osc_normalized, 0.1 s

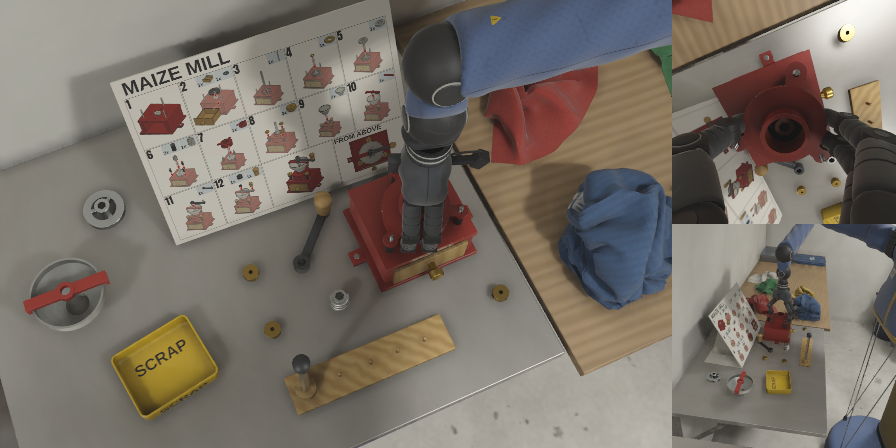R 628 -280 115, -1 1 -100, -86 51 1, 90, tips 0 -58 176, 15 55 178, -15 56 178. Base. Camera 249 66 1213, 35 -19 -92, -50 -86 -1

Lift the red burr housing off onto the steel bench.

[0.002, -0.003, 0.068, 0.000, 0.000, 0.000, 0.01, 0.000, 0.000, 0.000, 0.000, 0.000, 0.000, 0.000, 0.000, 0.000, 0.000, 0.000, 0.000]
